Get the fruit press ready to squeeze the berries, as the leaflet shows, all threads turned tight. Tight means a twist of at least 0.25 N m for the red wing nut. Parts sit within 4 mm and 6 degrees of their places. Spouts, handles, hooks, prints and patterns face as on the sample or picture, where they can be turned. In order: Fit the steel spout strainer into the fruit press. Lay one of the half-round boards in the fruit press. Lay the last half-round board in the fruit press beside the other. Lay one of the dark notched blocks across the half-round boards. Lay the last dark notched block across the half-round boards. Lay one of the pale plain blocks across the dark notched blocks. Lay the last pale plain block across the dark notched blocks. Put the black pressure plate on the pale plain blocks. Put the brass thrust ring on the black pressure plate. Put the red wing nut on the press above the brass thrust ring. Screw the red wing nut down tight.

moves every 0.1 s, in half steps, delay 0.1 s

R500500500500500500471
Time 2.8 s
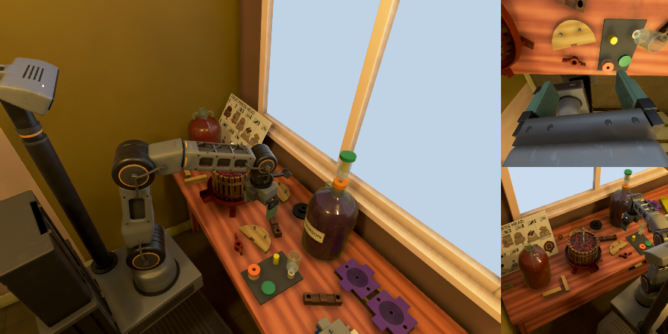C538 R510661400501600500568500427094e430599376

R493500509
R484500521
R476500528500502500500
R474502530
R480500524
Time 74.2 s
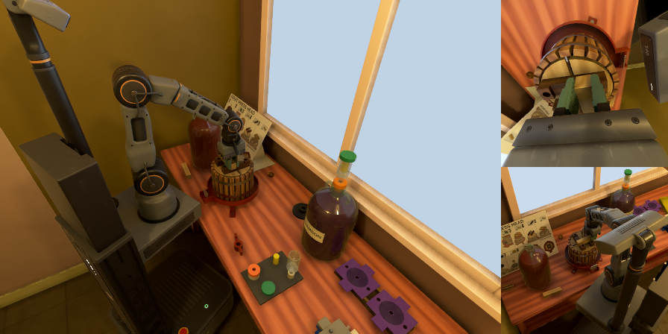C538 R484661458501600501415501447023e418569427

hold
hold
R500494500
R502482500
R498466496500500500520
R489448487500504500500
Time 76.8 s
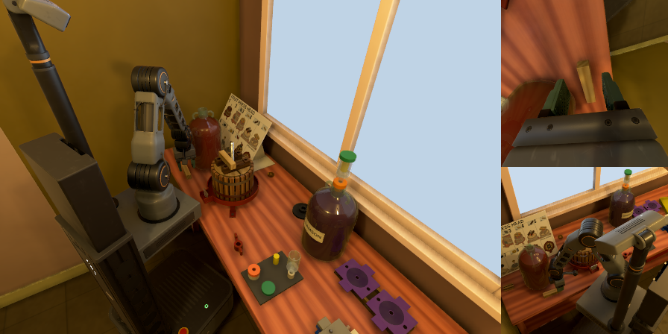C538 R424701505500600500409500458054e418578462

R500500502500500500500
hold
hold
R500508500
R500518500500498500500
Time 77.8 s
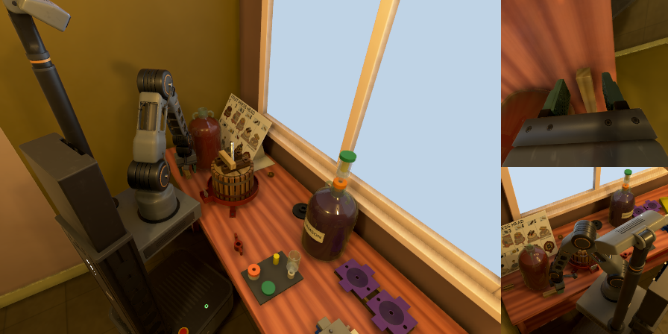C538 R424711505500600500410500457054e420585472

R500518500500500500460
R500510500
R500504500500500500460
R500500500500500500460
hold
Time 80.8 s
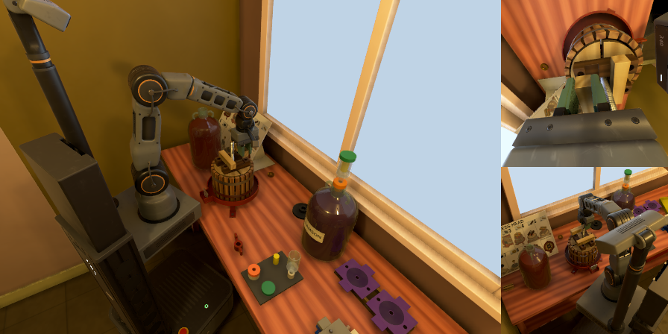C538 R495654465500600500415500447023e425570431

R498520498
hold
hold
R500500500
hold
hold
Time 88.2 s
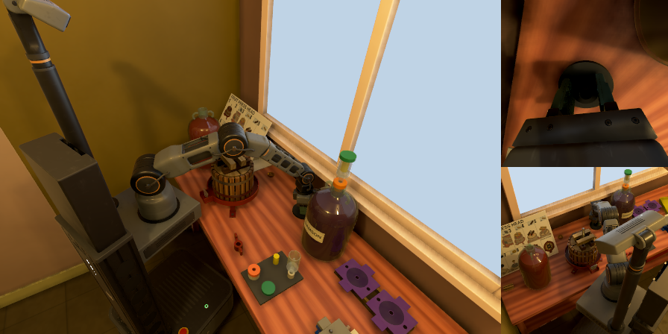C538 R564713448517598494470500405036e486619438

R458422497500494498500
R432410501502492498500
R414408507502490500500
R411402515500490500500
R420398524498490502500
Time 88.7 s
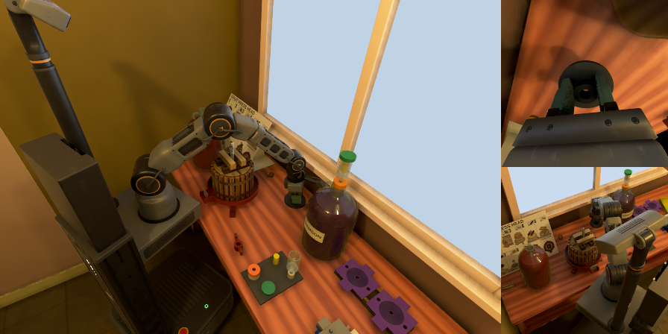C538 R551694448519598496475501403036e473598437

R426394530500490502500
R426394532500490502500
R422394528500490502500
R420396528500490502500
R422396528500490500500
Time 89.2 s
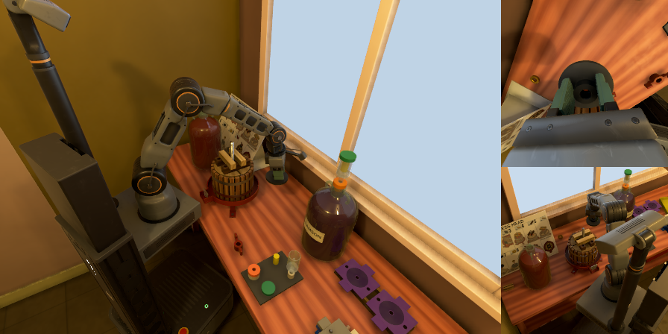C538 R528665456518598498485500401036e445576435

R422396530500490500500
R420396530500490502500
R418400531500490502500
R408410531500488500500
R400426530500488500500
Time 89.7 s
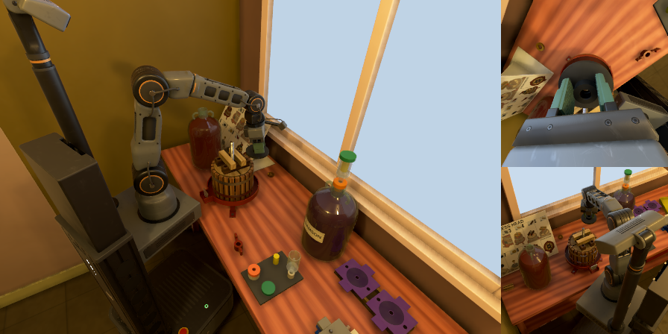C538 R507639464518598499494500400036e422569429

R402456528500490500500
R414486523500490500500
R443510515
R472518506
R492516503
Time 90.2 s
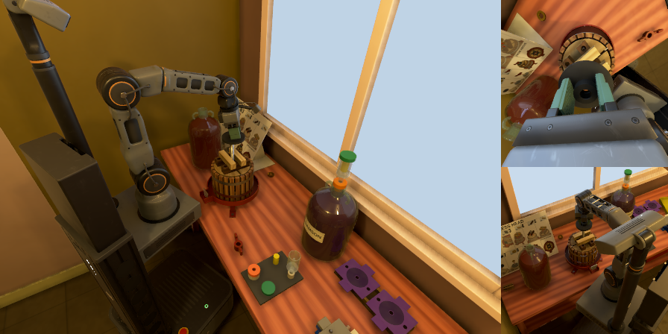C538 R486634470519598501502500400036e410569422

hold
hold
hold
hold
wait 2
R500502500
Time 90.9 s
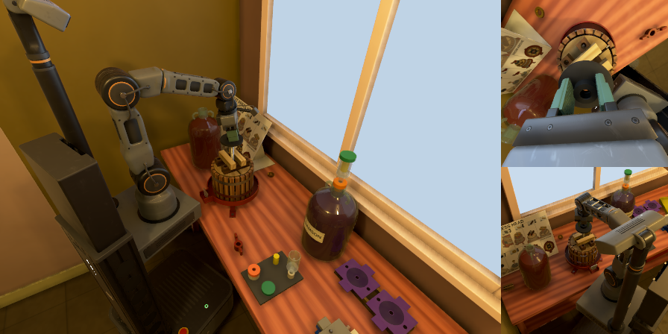C538 R486636470518598501501500400036e410569422

R500508500
R500512500500498502500
R498512500
R498514500500500500500
R500518500
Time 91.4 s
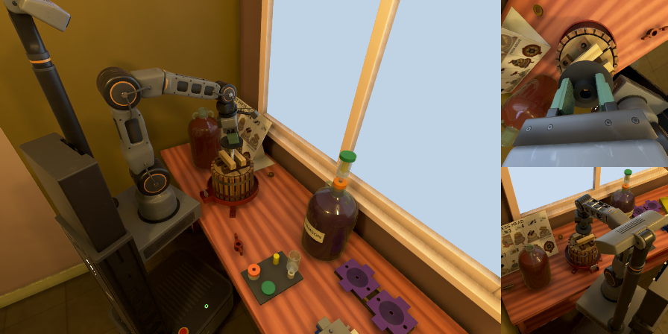C538 R486639471518598501502500400036e411569423

R500526498
R500532498
R498534500
R498536500
R500532500
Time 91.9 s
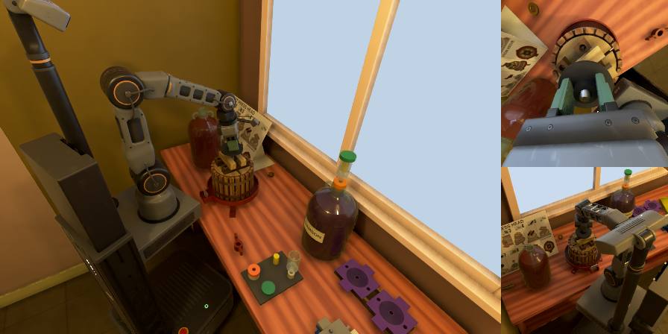C538 R486648471518598501502500400036e413569424

R500526500
R500518500
R498512500
hold
hold
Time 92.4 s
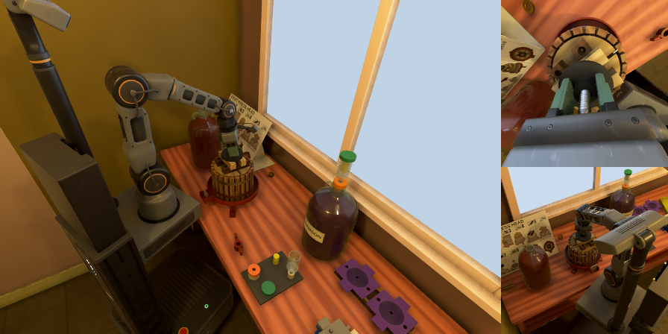C538 R486653471518598501502500400036e415569426

R500498500
hold
R500502500500500500512
hold
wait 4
R500498500500500500516
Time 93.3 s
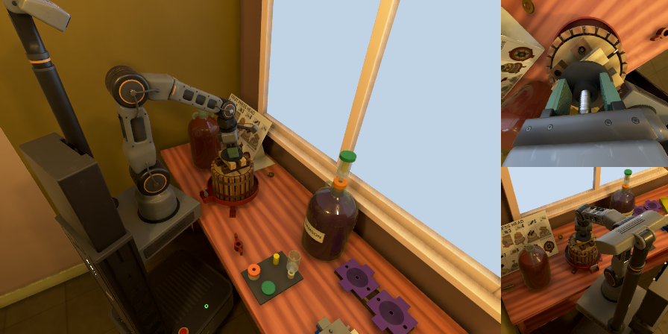C538 R486654471518598500502500400048e415569426

R500486500
R502470500
R504452500
R512448503500498500500
R545472512500492498500
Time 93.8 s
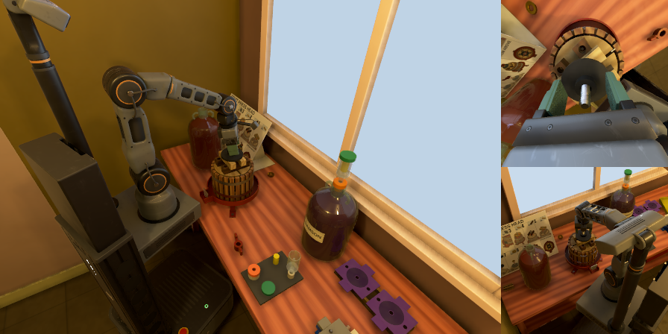C538 R486646471518598501502500400064e413569424

R578510526500488498500
R584546545500486498500
R573566562500488496500
R560576571500488496500
R558582574502488496500
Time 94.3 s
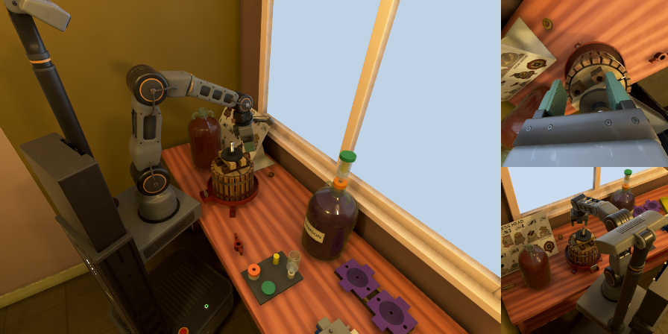C538 R504654481520598502513500401064e433573438

R556584574502488496500
R554586572502488496500
R552586572502488496500
R552588570502486494500
R547594564502484494500
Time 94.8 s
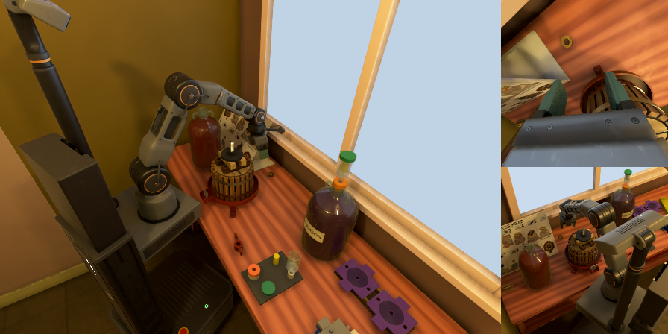C538 R518674498522598505522500402064e449583452

R543598557504482494500
R530592544504482496500
R517580531504484496500
R507558517502490496500
R503536508502494498500
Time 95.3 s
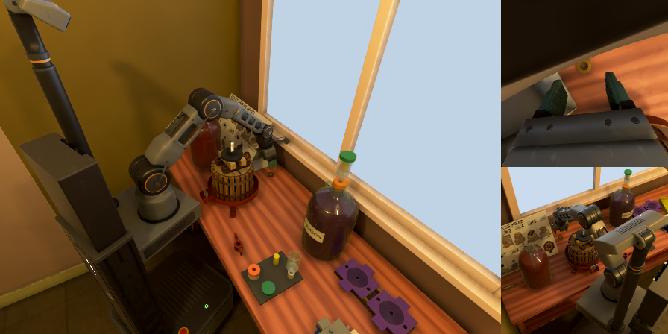C538 R528697511525596509536500407064e462600464

R500518502
hold
hold
hold
R500500500
hold
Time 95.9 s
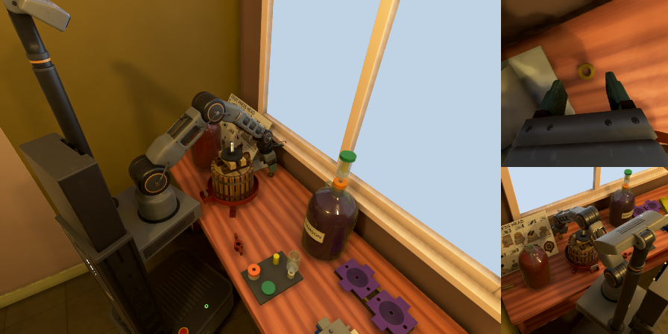C538 R529702512525596511539500408064e464603465

hold
R504508500
R508518501
R514532503
R516542503
R514544503
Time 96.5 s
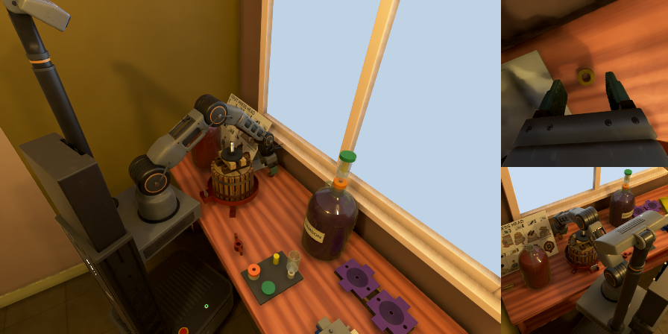C538 R531709513525596511539500408064e467608467

R512540503500502498460
R508530503500502498460
R504520504500500500460
R502508502500500500460
R500502500500500500460
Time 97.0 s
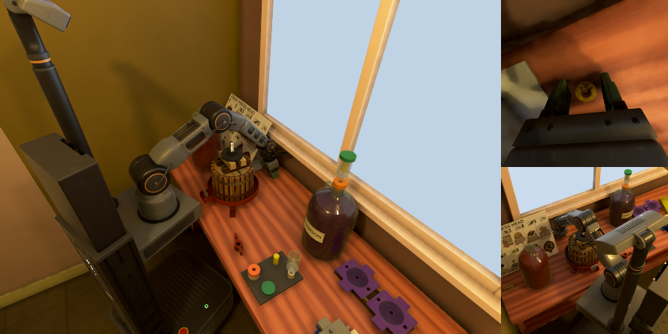C538 R533715513526596510538500408047e469613468

R500500500500500500460
R500500500500500500467
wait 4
R500486500
R496470496500504500500
R478456476498516502500
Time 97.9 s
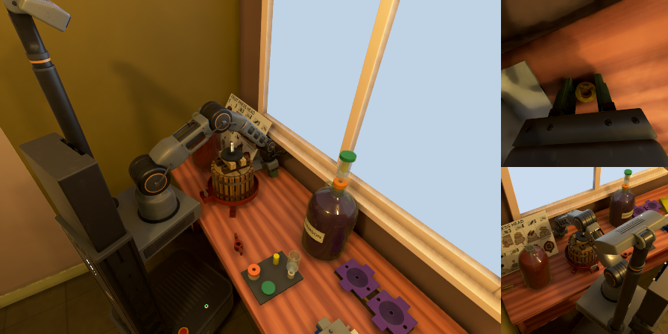C538 R533715513526596510538500407032e469613468

R458450455498528504500
R448428454498532504500
R447408462496530504500
R454388476498518502500
R463378483
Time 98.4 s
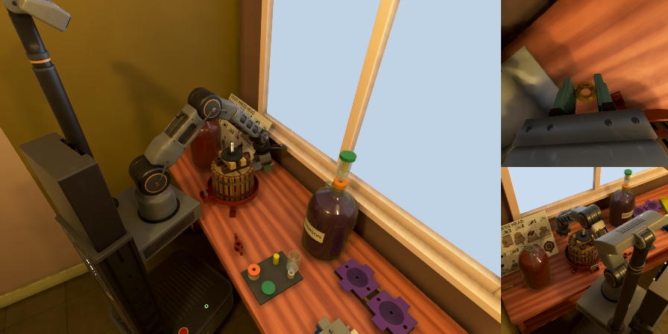C538 R521695504525597503515499401032e456592460

R460378471500496500500
R452386456500492498500
R448390446500490498500
R445390444500488500500
R447390444500488500500
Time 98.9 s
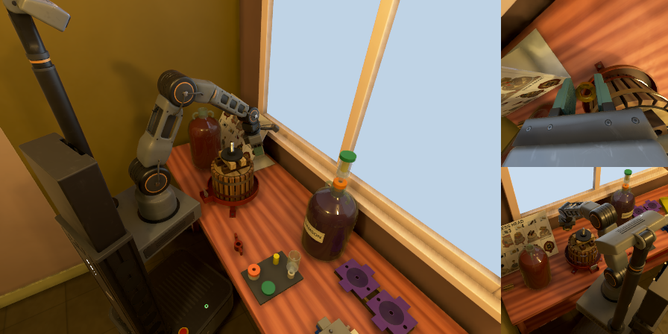C538 R509665494526596505520500402032e436574443

R447390444500488500500
R443394444500486500500
R439404441500486498500
R437428437500488498500
R439456441500490500500
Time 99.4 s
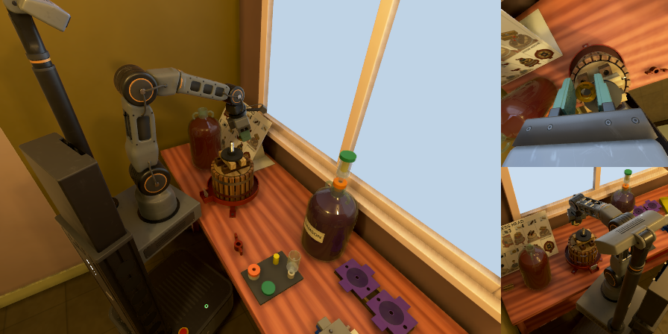C538 R493638479527596509531500405032e412569424

R459490461
R478514482500496500500
R494516494
R498508498
hold
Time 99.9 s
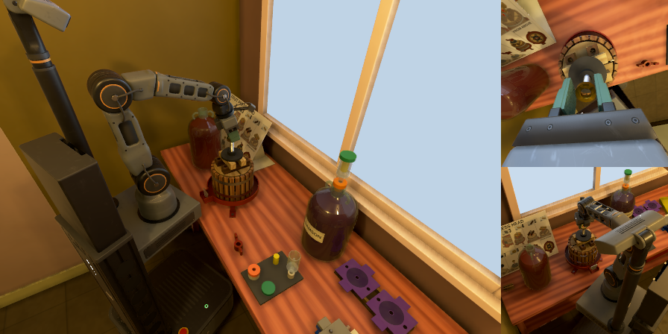C538 R486637472527596510536500407032e405570419

hold
hold
hold
hold
R502504500498500502500
R504510500
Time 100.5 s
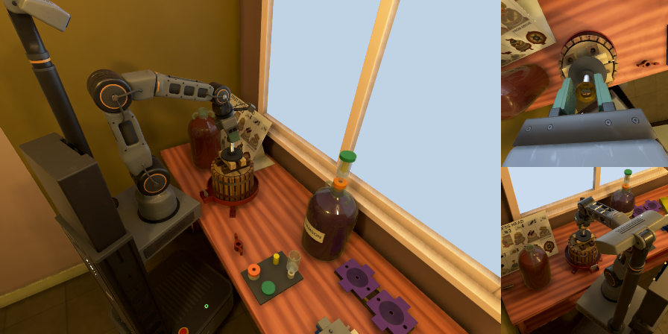C538 R486637472526596510536500407032e406570419

R504514500
R500514498
R498514498
R500518500
R500524500
